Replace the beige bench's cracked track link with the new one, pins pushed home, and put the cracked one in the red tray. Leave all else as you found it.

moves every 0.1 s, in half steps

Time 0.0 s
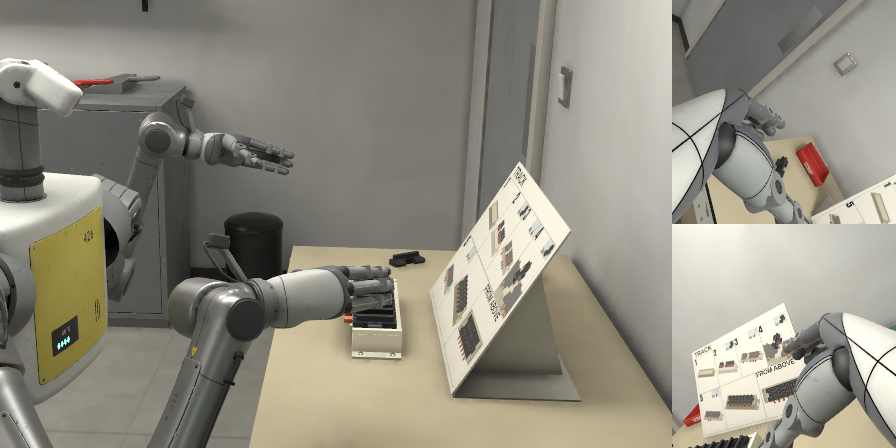C517 R504616546533533588593474475104t509490633i525612635m507613635r489613631e436672457 L469608699587518455458481411104t509510633i525388635m506387635r489387631e381674705

R499498499 L499498499
R499494499 L497494497
R496486498e500488500 L496484498e500486500
R496472498e497474500 L496472498e500474497
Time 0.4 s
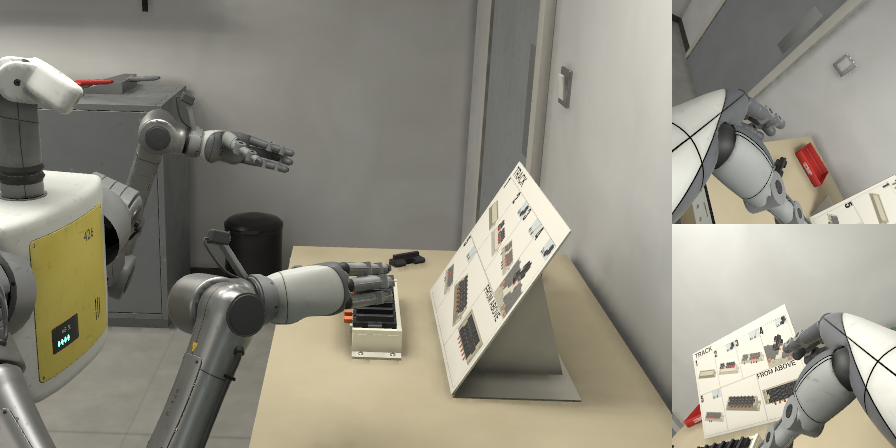C517 R504614546533533588593474475104t509490633i525612635m507613635r489613631e437671457 L469606699587518455458481411104t509510633i525388635m506387635r489387631e381673705

R497460497e497462500 L496458498e501462499
R499450499e503454500 L499450499e501452504
R499446499e507450499 L499444499e503446509
R497450500e504454499 L499450499e501452504
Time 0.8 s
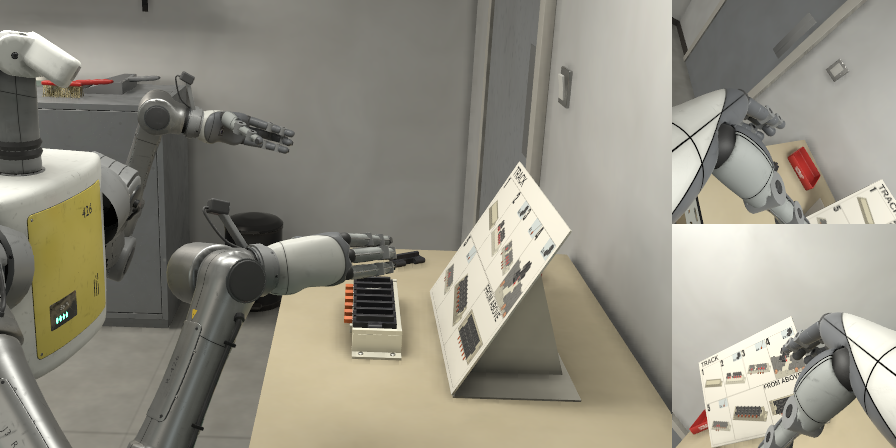C517 R504603546533533588593474475104t509490633i525612635m507613635r489613631e437661457 L469595699587518455458481411104t509510633i525388635m506387635r489387631e381662706

R496452498e501456499 L497452497e501456501
R497454497e500458500 L497454497e500458500
R497458497e500458500 L496456498e500458500
R499458499e500460500 L497458500e500460500
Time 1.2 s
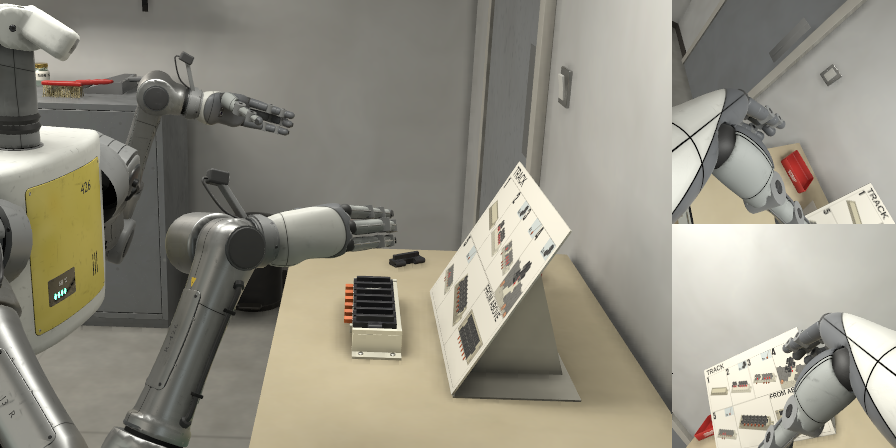C517 R504594546533533588593474475104t509490633i525612635m507613635r489613631e438652457 L469586699587518455458481411104t509510633i525388635m506387635r489387631e381653706

R497458500e499460501 L499458499e501462499
R497456500e500458500 L499456499e501458499
R496458498e499458499 L496456498e500458500
R497456497e500460500 L496456498e500458500
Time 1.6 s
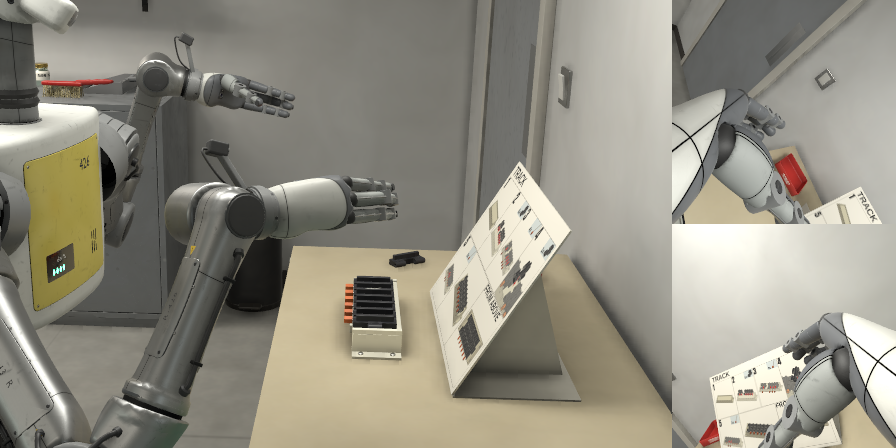C517 R504585546533533588593474475104t509490633i525612635m507613635r489613631e438642456 L469577699587518455458481411104t509510633i525388635m506387635r489387631e381644706

R497460497e499462501 L497458497e500462497
R499466499e493466501 L497466497e499468490
R496480498e492480500 L497480497e499482490
R496492498
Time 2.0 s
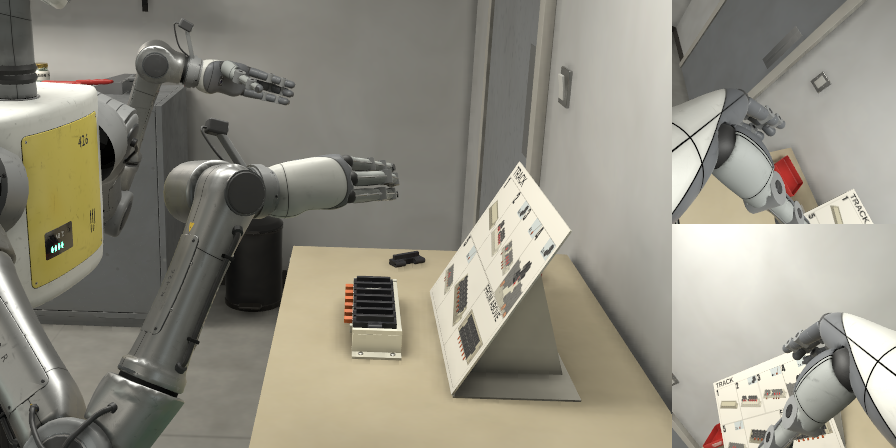C517 R504579546533533588593474475104t509490633i525612635m507613635r489613631e436635457 L469571699587518455458481411104t509510633i525388635m506387635r489387631e381637704

hold
hold
L497496500
hold
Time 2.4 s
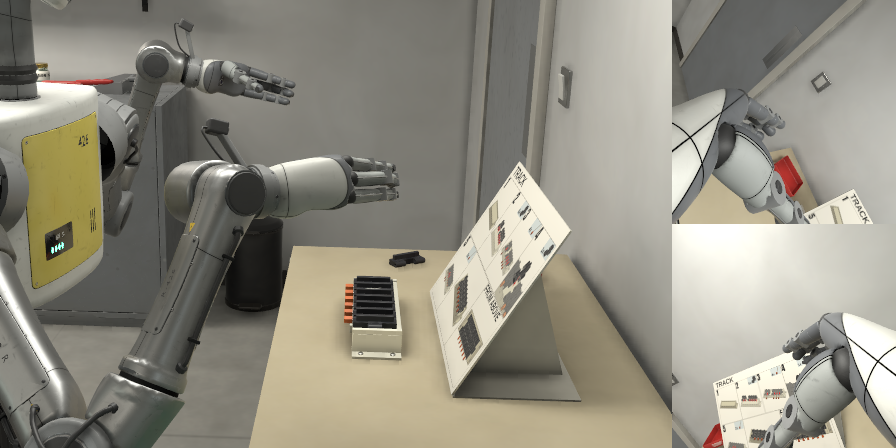C517 R504579546533533588593474475104t509490633i525612635m507613635r489613631e436635457 L469571699587518455458481411104t509510633i525388635m506387635r489387631e381637705

B500501502
B498508508
B494517517
B491527528
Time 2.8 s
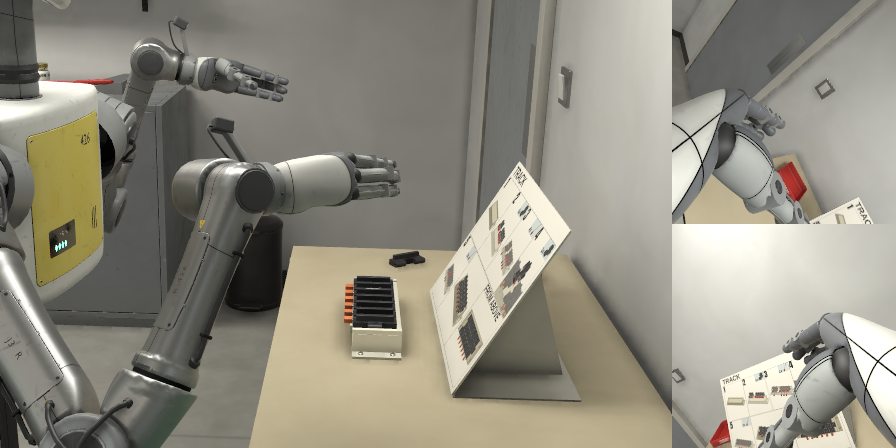C517 R505579554530532590594474478104t509490633i525612635m507613635r489613631e439635462 L465571706589518458461482410104t509510633i525388635m506387635r489387631e377637708

B488537538
B485546547
B482552554
B480557559
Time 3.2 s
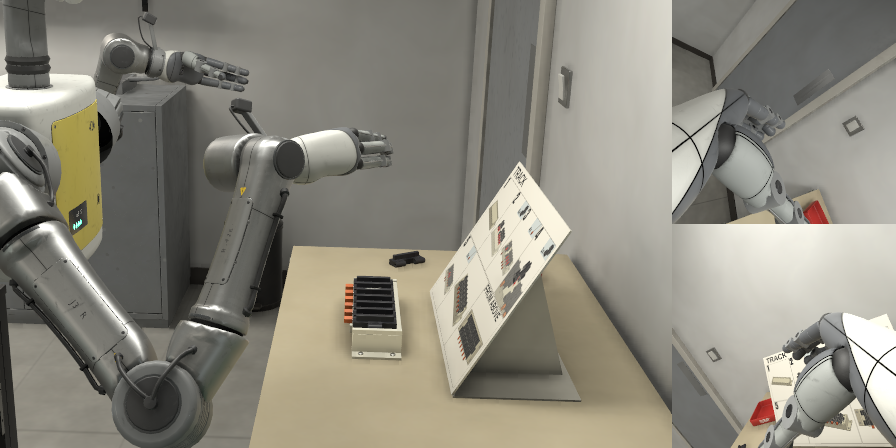C517 R503579596516533593596474492104t509490633i525612635m507613635r489613631e451635491 L441571740594518472475481405104t509510633i525388635m506387635r489387631e357637727

B478561564
B477563566
B477564567
B477563566
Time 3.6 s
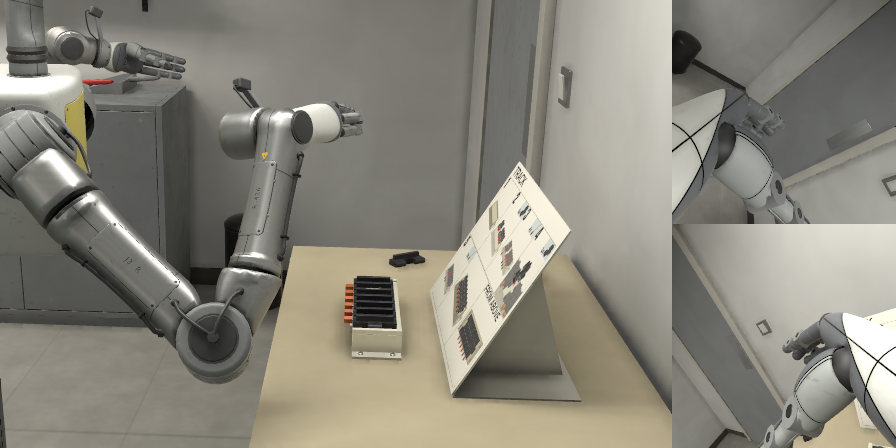C517 R491579650498533594596474511104t509490633i525612635m507613635r489613631e461635536 L402571779598518491494481402104t509510633i525388635m506387635r489387631e322637749

B478559563
B480555558
B483549550
B486541543
